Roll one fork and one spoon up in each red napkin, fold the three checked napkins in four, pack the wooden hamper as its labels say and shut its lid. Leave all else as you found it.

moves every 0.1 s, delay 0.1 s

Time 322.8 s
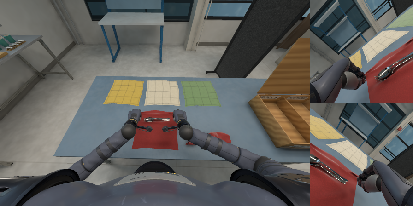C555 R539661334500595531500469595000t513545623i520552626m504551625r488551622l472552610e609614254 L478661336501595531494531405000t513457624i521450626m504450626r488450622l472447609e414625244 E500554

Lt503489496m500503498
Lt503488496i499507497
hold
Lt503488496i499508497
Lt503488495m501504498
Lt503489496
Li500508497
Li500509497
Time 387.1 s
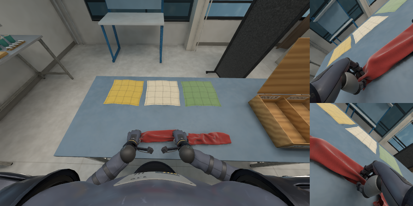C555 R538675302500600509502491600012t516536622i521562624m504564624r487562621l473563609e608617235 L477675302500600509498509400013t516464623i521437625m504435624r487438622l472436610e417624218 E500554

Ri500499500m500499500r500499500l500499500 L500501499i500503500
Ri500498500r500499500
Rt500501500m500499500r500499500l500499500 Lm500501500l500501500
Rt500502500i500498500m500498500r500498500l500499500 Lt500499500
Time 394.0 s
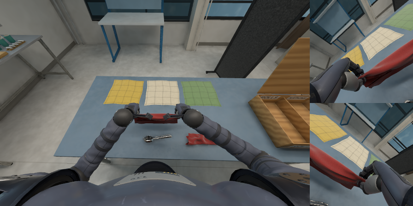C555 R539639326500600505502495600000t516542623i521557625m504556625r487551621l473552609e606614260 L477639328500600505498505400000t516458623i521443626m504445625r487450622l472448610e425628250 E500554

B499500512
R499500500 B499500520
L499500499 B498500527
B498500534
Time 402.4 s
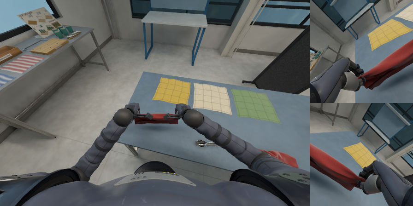C555 R539639326500600505502495600000t516543623i521557625m504555625r487551621l473552609e605614262 L478639328500600505498505400000t516457623i521443626m504445625r487450622l472448610e424628249 E500554

L499500500 B500500455
B500500461
R499499499 B500500468
B500500475
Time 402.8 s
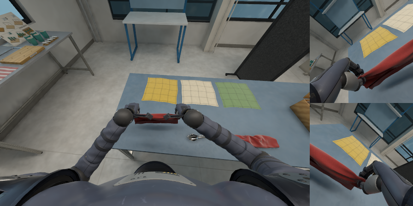C555 R539639326500600505502495600000t516543623i521557625m504555625r487551621l473552609e606614261 L477639328500600505498505400000t516457623i521443626m504445625r487450622l472448610e424628250 E500554

L499500500 B500500482
R499500501 B500500488
hold
hold
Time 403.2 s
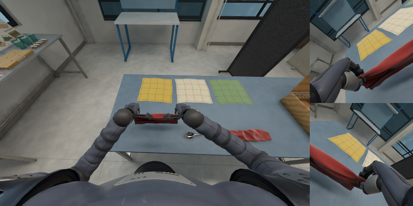C555 R539639326500600505502495600000t516543623i521557625m504555625r487551621l473552609e606614260 L477639328500600505498505400000t516457623i521443626m504445625r487450622l472448610e425628250 E500554

hold
R498501492 L498501492 B500500500
R497502483499500500500 L497502483499500500500
R496502477 L496502478
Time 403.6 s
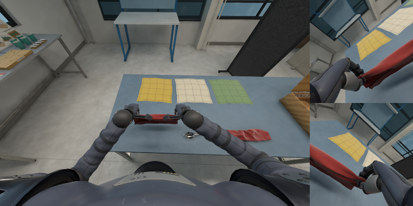C555 R538639325500600505502495600000t516543623i521557625m504555625r487551621l473552609e606614259 L477639326500600505498505400000t516457623i521443626m504445625r487450622l472448610e424628249 E500554

R496503476499500500500 L496503477499500500500
R496504478 L495505478
R496506479498501500500 L495506479498500500500
R495508480 L496507481
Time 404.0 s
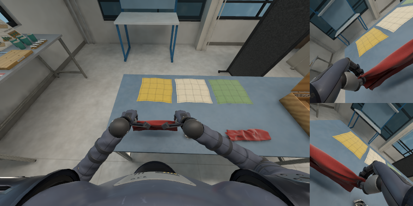C555 R536641315500600504502496600000t516543623i521557625m504555625r487551621l473552609e606616254 L475641316500600504498504400000t516457623i521443626m504445625r487450622l472448610e421628241 E500554

R495509483498500500500 L496508483498500500500
R497509486498500500500 L497510486
R498510490498500500500 L497511491498500500500
R499512496496500500500 L499512497496500501500
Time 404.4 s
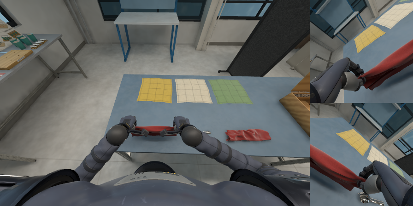C555 R535645307500600501503499600000t516543623i521557625m504555625r487551621l473552609e606617250 L473645309500600501498501400000t516457623i521443626m504445625r487450622l472448610e418627234 E500554

R499514503494500500500e499500506 L500514503494500500500
R500516510492500500500 L500517510492501500500
R500519514491500500500 L500519514491500500500
R500520517491500500500 L500520517491500500500
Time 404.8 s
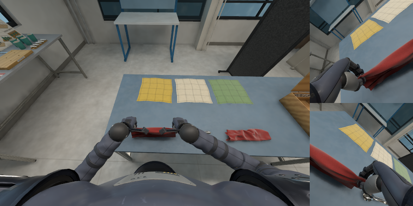C555 R534651309500600491503509600000t516543623i521557625m504555625r487551621l473552609e605618251 L473651311500600491497491400000t516457623i521443626m504445625r487450622l472448610e418627235 E500554

R501520518491500500500 L500520518491500500500
R501518518492500500500 L500518518492500500500
R500516518492500501500 L501516518492500500500
R500514519493500501500 L501514518493500500500
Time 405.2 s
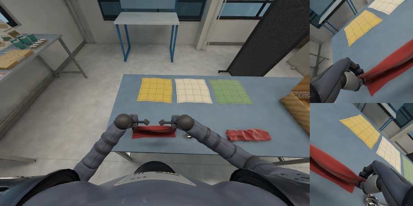C555 R535659315500598480503520598000t516543623i521557625m504555625r487551621l473552609e601618256 L473659317499598480497480402000t516457623i521443626m504445625r487450622l472448610e422628244 E500554

R500513519494500500500 L500513519494500500500
R500512519494500500500 L500512519494500500500
R500512519494500500500 L500511519494500500500
R501511519495500500500 L500510518495500500500
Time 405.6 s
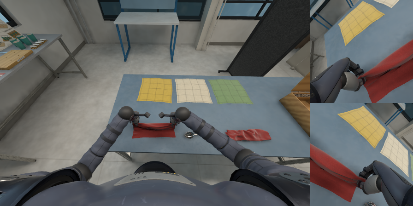C555 R535665324499595469502532595000t516543623i521557625m504555625r487551621l473552609e597619263 L473665326499595469497469405000t516457623i521443626m504445625r487450622l472448610e426628253 E500554

R501509518495500500500 L500509518495500500500
R501508517495500500500 L500508518495500501500
R500507517496500500500 L501507517496500500500
R500506515497500500500 L500506515497500500500
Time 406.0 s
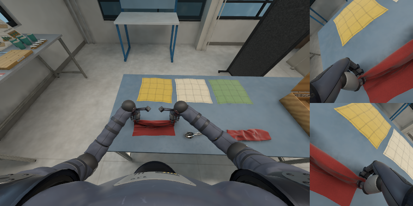C555 R535669331499592461502539592000t516543623i521557625m504555625r487551621l473552609e593618269 L474669333499592461497461408000t516457623i521443626m504445625r487450622l472448610e430627261 E500554

R500504512497500500500 L499505513497500500500
R500502507 L500503507
hold
L500499500
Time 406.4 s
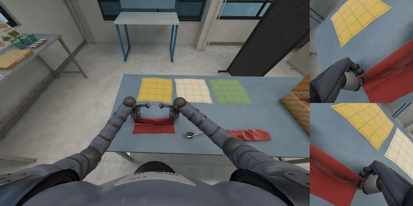C555 R535671335499591458502542591000t516543623i521557625m504555625r487551621l473552609e590618273 L474671337499591458497458409000t516457623i521443626m504445625r487450622l472448610e433626267 E500554

hold
L500500500
hold
hold
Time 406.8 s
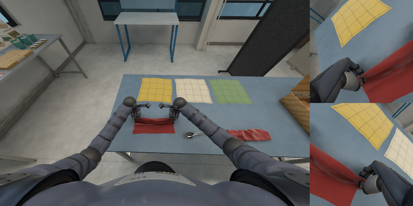C555 R535671335499591458502542591000t516543623i521557625m504555625r487551621l473552609e589618273 L474671337499591458497458409000t516457623i521443626m504445625r487450622l472448610e433626267 E500554

hold
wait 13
R500500501502500500500t501511496i499490497 L500500500502500500500t500489495m500504498
R500501501504500500500t500505498i499494498m500500499r500503500l499504500 L500500500504500500500t500495498i499506498m500501499r500497500l500496500
R500501500505500500500t500492501i500504500m500507500r500509500l499511500 L500500500505500500500t499508501i500496499m500493500r500492500l499490500e494500494
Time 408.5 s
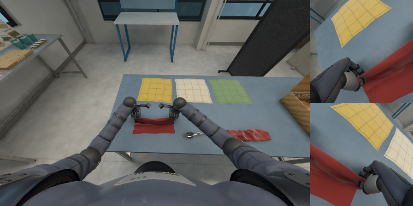C555 R535671336499591459502541591000t516542623i521557625m504555625r487551621l473552609e590618273 L474671337499591459497459409000t516457623i521443626m504445625r487450622l472448610e433626266 E500554

R500501500506500500500i500503500m500505501r500509500l500505500 L500501500506500500500t499509501i500497499m500495500r500492500l500493500e493501493
R500501500506500500500t500482501i500512500m500513501r500513500l500512500 L500501501506500500500t499518501i500487500m500487500r500485500l501490500
R500500500506500500500t500493501i500504500m500504500r500505500l500505500 L500500500505500500500t500507501i500495501m500496500r500493500l501494500
R500495500505500500500t500491500i500508500m500508500r500509500l500511500 L500495500505500500500t500509500i500492500m500492500r500490500l500489500
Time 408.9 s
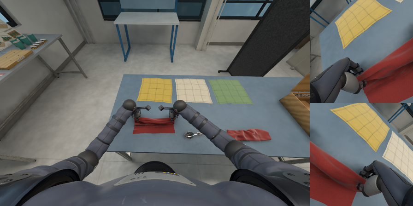C555 R535671336499594467502533594014t515533624i521562625m504562625r487561621l472562609e591618271 L474671338499594467497467406015t515468624i521438625m504438625r487439622l472438610e430626264 E500554

R500490499505500500500t500497500i500503500m500502500r500504500l501505500e507498497 L500490498506500500500t500504500i500497500m500497500r500495500l500493500
R500486497507500500500t500494500i500506500m500505500r500507500l501507500e509497495 L500486497507500499500t500506500i500495500m500495500r500494500l500493500
R500486495508500500500r500504500 L500486495508500499500
R500489492509500500500 L499489493509500500500
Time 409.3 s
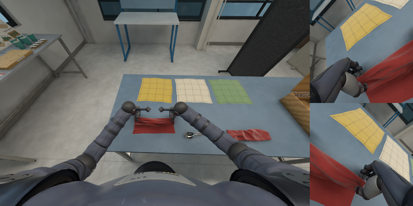C555 R535668336499597475502525597029t515525624i521569625m504569625r487569621l473571609e594618268 L474668338499597475497475403030t515476624i521431625m504431625r487430622l473428610e428627260 E500554

R500492489509500500500m500501500 L500492490509500500500
R500494484508500500500 L500495483508500500500
R499496479508500500500 L500496478508500500500
R500497477507500500500 L500497477507500500500
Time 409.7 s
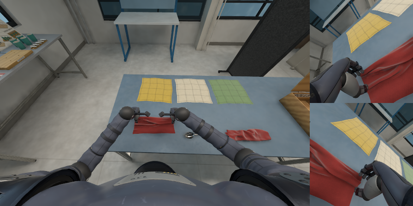C555 R535664333500599487502513599034t515522624i521571625m504571625r487572621l473574609e598619262 L474664335500599487497487401034t515478624i521429625m504429625r487428622l473426610e425628252 E500554

R500498478506500500500 L500498479506500500500
R500500487 L500500487
hold
hold
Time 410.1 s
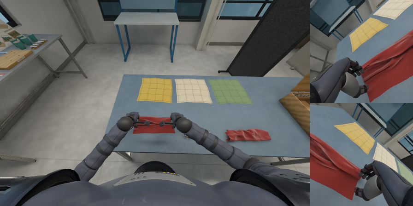C555 R535663324500600497503503600034t515522624i521571625m504571625r487572621l473574609e601619255 L474663326500600497497497400034t515478624i521429625m504429625r487428622l473426610e422628242 E500554

hold
hold
R500499499
R500499499 L500499499
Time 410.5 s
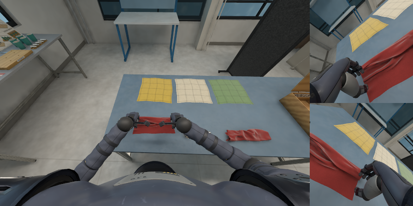C555 R535663324500600496502504600034t515522624i521571625m504571625r487572621l473574609e601619254 L474663326500600496497496400034t515478624i521429625m504429625r487428622l473426610e422628242 E500554

hold
hold
R500500499
L500500499
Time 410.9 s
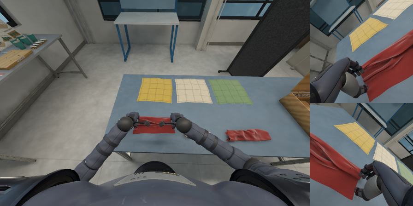C555 R535663324500600496502504600034t515522624i521571625m504571625r487572621l473574609e601619254 L474663326500600496497496400034t515478624i521429625m504429625r487428622l473426610e422628242 E500554

hold
R500501498501500500500 L499501497501500500500
R499503494 L499502492
R499504490502500500500m500501500 L499504488502500500500i500499500m500499500
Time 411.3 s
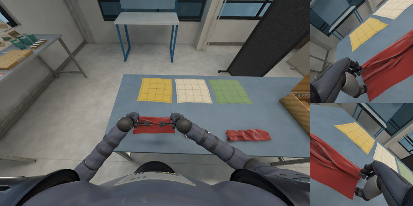C555 R535663323500600497503503600034t515522624i521571625m504571625r487572621l473574609e601619254 L473663325500600497497497400034t515478624i521429625m504429625r487428622l473426610e421628241 E500554

R499506487503500500500 L498505485502500500500
R499508487503500500500e503501491 L498507485503500500500
R499510489502501500500e502501492 L498509486503500500500
R499510492502500500500 L499510490503500500500
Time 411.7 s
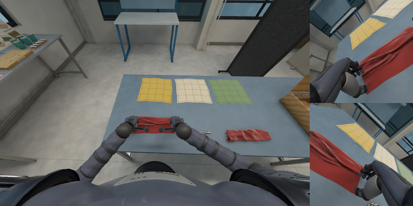C555 R534666319500600500503500600035t515522624i521571625m504572625r487572621l473574609e602620250 L473665320500600500497500400035t515478624i521428625m504428625r487428622l473426610e419627235 E500554

R499511495502500500500 L499511494
R500512497502500499500 L500512496501500500500
R500512499 L500513498501500500500
R500512500 L500513500
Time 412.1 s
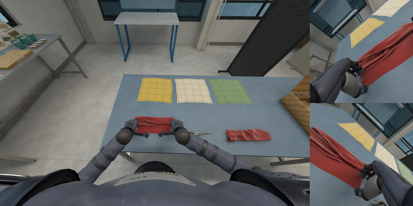C555 R534670317500600503503497600035t515522624i521571625m504572625r487572621l473574609e602620246 L472669317500600503497503400035t515478624i521428625m504428625r487428622l473426610e418627230 E500554

R500511500 L500511500
R500507500 L500508500
R500503500 L500504500
hold
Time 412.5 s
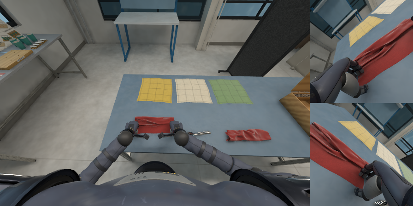C555 R534674316500600503503497600035t515522624i521571625m504572625r487572621l473574609e601621245 L472674317500600504497504400035t515478624i521428625m504428625r487428622l473426610e419627229 E500554

hold
R500502500r500498500l500499500 L500502499r500501500l500502500
R500502499t500504500i500498500m500499500r500496500l500497500 Lt501496500i500502500m500501500r500503500l500504500
R500502498501500500500t501509498i500495499m500497499 L500502498501500500500t501492498i500505499m500502499
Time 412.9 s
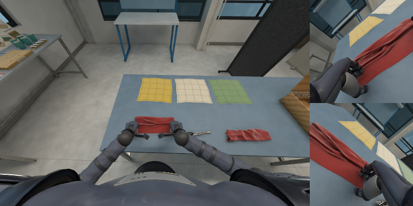C555 R534674317500600503503497600035t515522624i521571625m504572625r487572621l473574609e601621246 L472674317500600504497504400035t515478624i521428625m504428625r487428622l473426610e419627229 E500554

R500502498t501507499i500496499r500496500l500496500 L500502498t501493499i500504499r500504500l500503500
R500502499t501508498i500496499m500497499 L500502498t501492499i500504500m500502500
R501501499t500502500i500499500m500499500r500497500l500496500 L500501499t500498500i500501500r500503500l500502500
R501501499501500500500t500504499i500498500m500499500 L499501499t500496499i500502499m500502500r500503500l500503499
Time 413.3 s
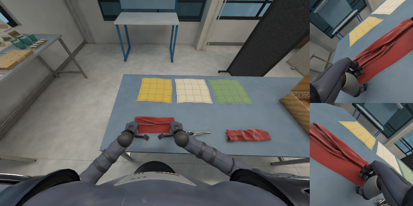C555 R534675316500600504503496600024t515529623i521567624m504569624r487567621l473569609e601621245 L472675316500600504497504400025t515471623i521433625m504430624r487433622l472430610e419627228 E500554

R500501499t500501500i500499500r500498500l500498500 L499501498501500500500t500498500i500501500m500502500r500503500l500503499
R500501498t500503500i500498500m500498500r500498500l500498500 Lt500496500i500502500m500502500l500502500
R500501498t500500501i500499500 L500500498t500499500i500501500
R500501498501500500500t500502500i500498500m500498500 Lt500497500i500503500m500502500r500502500l500502500
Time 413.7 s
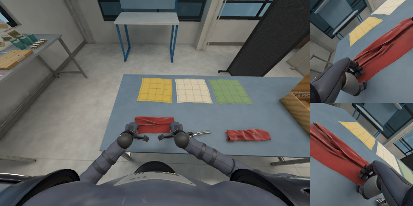C555 R534675315500600505503495600019t516533622i521565624m504568624r487564621l473566609e601621244 L472675315500600505497505400019t516468623i521435625m504432625r487436622l472434609e418626227 E500554

R500501498t500500501r500498500l500498500 L500501498501500500500t500499500i500501500m500502500
R500501498t500502500i500498500m500498500 Lt500497500i500502500m500502500r500502500l500502500
R500501498t500500501r500498500l500498500 L500501498t500499500m500502500r500502500l500502500e497499500
R500501498501500500500t500502500i500497500m500498500r500498500l500498500 L500501498t500498500i500503500m500502500r500502500l500502500
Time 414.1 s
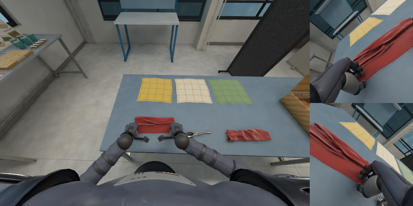C555 R534675314500600506503494600014t516536622i521563624m504566624r487562621l472564609e602621243 L472675314500600506497506400014t516465622i521437624m504435625r487438622l472436609e418626225 E500554

R500501498t500499500i500499500r500498500l500498500 L500500498501500500500t500501500i500501500r500502500l500502500
R500501498t500502500i500497500m500497500r500498500l500498500 L500500498t500498500i500502500m500502500
R500501498t500502500r500498500l500498500 Lt500498500i500502500m500502500r500501500l500502500
Rm500498500 L500500499r500501500
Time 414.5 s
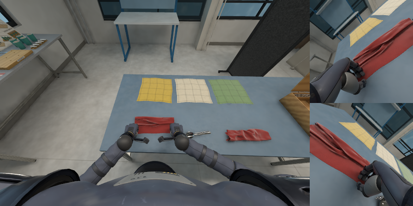C555 R534675313500600507503493600008t516539622i521561624m504563624r487560621l472562609e602621242 L472675313500600507497507400010t516463622i521439624m504437625r487440622l472438609e417626225 E500554

Rt500502500i500498500m500498500r500498500l500498500 Lt500497499i500503499m500502499r500502500l500502500
Ri500497500m500498500r500498500l500498500 Lr500502500
Rm500498500r500498500l500498500 Lm500502500r500502500
Rt500502500m500498500r500498500l500498500 Lt499505503i500498502m500501502r500503500l500503500
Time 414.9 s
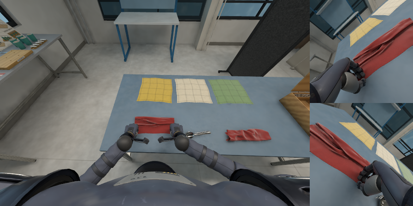C555 R534675313500600507503493600003t516541622i521558625m504560624r487557621l472559609e602621242 L472675313500600507497507400004t516460622i521442624m504439624r487442622l472440609e417626224 E500554

Ri500498499m500498500r500498500l500498500 Lt499504503i500500502m500502501r500505500l500505500
Rt500502499m500498500r500498500 Lt499502502i500501501m500504500r500505500l501505500
Ri500498500m500498500r500498500l500498500 Lt500499501i500505500m500505500r500505500l501505500
R500500500t500502500 Lt500498501i500505500m500505500r500505500l500505500
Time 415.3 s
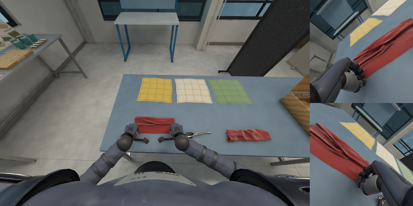C555 R534675313500600507503493600000t516543622i521555624m504558624r487555621l472557609e602621242 L472675313500600507497507400004t515461624i521442626m504442625r487447622l472445609e417626225 E500554

Lt500497501i500505500m500505500r500505500l500505500
Rt500502500i499498499m500499500r500499500 Lt500496500i500506499m500505500
R500499500r500498500l500499500 L499501501t500502500i500498500m500498500r500492500l500493500
R500497501m500499500 L499499501t500503499r500492500l500493500
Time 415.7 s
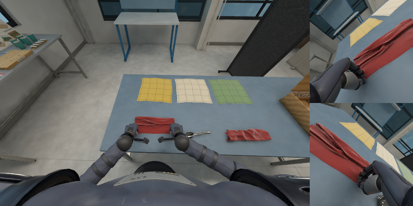C555 R534675313500600507503493600000t516544622i521555624m504557624r487554621l472555609e602621242 L472674313500600507497507400000t515459625i521448626m504448625r487453622l472451609e417626225 E500554

R500495501t500501500i500498500r500499500 L499496501t500507499i500494500m500493500r500489500l500491500
R500494500t500497501i500500501m500501501r500503500l500502500 L500494500i500496500r500495500l500494500
R500495502t500487502i501509501m500509501r500509500l500510500 L500495501t500507500i500493500m500493500r500493500l501493500
R500496505t500482502i501514501m500513501r500513500l500514500 L501497505t500510501i500489500m500489500r500490500l500490500
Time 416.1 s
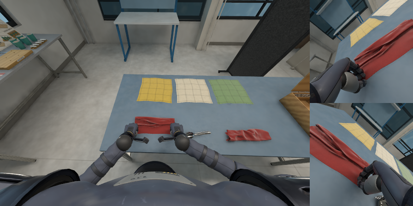C555 R534673313500600507503493600000t515543623i520555625m504556625r487553621l472555609e602620242 L472673313500600507497507400007t515465624i521443626m504442625r487442622l472441609e417626224 E500554

R500498507499500500500t500489501i500508500m500507500l500507500 L501498508499500500500t500507501i500492500m500493500r500492500
R500500507t500488500i500511500m500510500r500513500l500510500 L500499508t500510500i500489500m500490500r500489500l500490500
R500502505499500500500r500510500l501510500 L500502505499500500500m500493500l500492500
R500504501 L500504501l500494500
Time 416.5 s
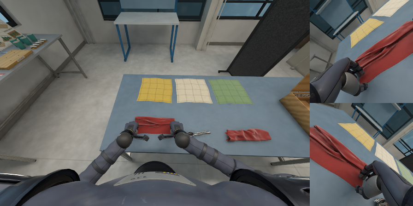C555 R534672315500600506503494600027t515526624i521567625m504568625r487567621l472568610e602621243 L472672315500600506497506400028t515474625i521432626m504432625r487431622l472430609e418626227 E500554

R500505499 L500506499
R500506499e500499502 L500507499t500501500
R500506500 L500506500
hold
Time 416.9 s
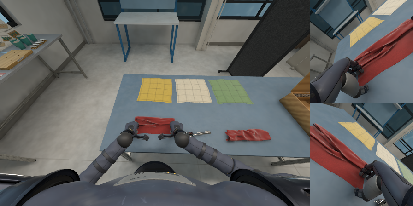C555 R534674316500600505503495600038t515521624i521574625m504574625r487574621l473576610e601621244 L472674316500600506497506400038t515479624i521426626m504427625r487426622l472424609e418626228 E500554

hold
hold
R501503501t500502500i500498500m500499500r500498500l500498500 L500503501t501498500i500502500m500501500r500502500l500502500
R501503502t501507499i500496499m500498499r500496500l500495500 L499503502t501494499i500504499m500502499r500504500l500504500
R501503503501500499500t501510499i500495499m500497499 Lt501491499i499505499m500503499
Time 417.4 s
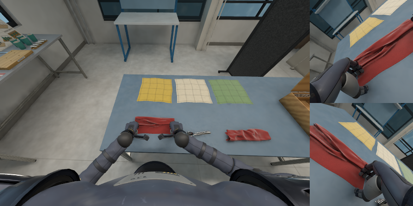C555 R534674316500600505503495600038t515520624i521573625m504573625r487573621l473575610e602621245 L472674316500600505497505400037t514479624i521428625m504427625r487427622l472425609e418627228 E500554

Rt501507500i500498500m500498500r500496500l500496500 L499503503501500500500t501493500m500501500r500505500l500504500
R501503503502500500500t500507499i500497500m500498500r500497500 Lt501493499i500503500m500502500
Rt500503500i500498500r500496500l500497500 L500502502501500501500t500497500r500504500l500504500
R501503503t501506499i500497500m500497500r500497500l500497500 L500503502502500501500t500494499i500503500m500503500
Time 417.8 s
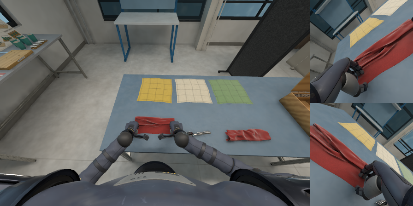C555 R534675317500600506502494600027t515527623i521568625m504570625r487568621l473570610e602621245 L472675317500600506497506400026t516472623i521432625m504430625r487433622l472430609e418627228 E500554

R501502503501501500500t500503500m500498500r500497500l500497500 L500502502t500498500i500502500r500503500l501503500
R501502503502501500500t500505499i500497500m500498500l500497500 L500502502501500500500t500496499i500503500m500503500l501503500
R500502503502500499500t500502500i500498500m500498500r500498500 L499502503t500498500i500501500r500502500
Rt500504500i500497500m500497500r500498500l500498500 L499502503501500500500t500496500i500502500m500502500r500502500l500502500
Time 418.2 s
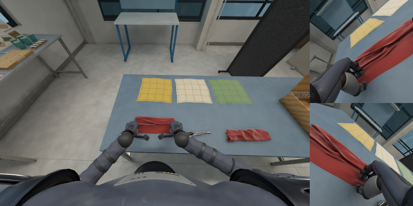C555 R534675317500600508503492600020t516531623i521565625m504568625r487565621l472566610e601621245 L472675318500600508497508400019t515469623i521435625m504433625r487436622l473434609e419627228 E500554

R500502502501500500500t500501500i500499500m500498500r500498500l500498500 Lt500496500i500503500m500502500l500502500
Rt500504499i500497499m500498499r500498500l500498500 L500502502501499500500t500495499i500503499m500502500r500502500l500502500
R501502503t500502500i500499500m500498500r500497500l500498500 L500502502t500496499i500503499m500503500r500503500l500502500
Rt500504500i500498500r500498500 L500501502i500502500l500502500
